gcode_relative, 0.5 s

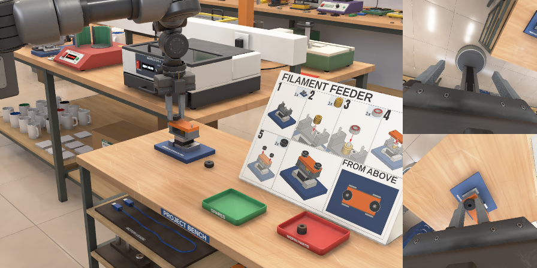R 572 -231 105, 0 -1 -100, 91 -41 0, 24. L 373 104 334, 0 0 -100, 0 -100 0, 110. Base. Camera -421 -1260 596, 68 64 -36, 68 -73 -1

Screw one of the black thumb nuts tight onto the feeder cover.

T1 G91 G1 X-0.2 Y-0.3 Z-0.1 A0.2 B0.0 C-56.5 S0.0
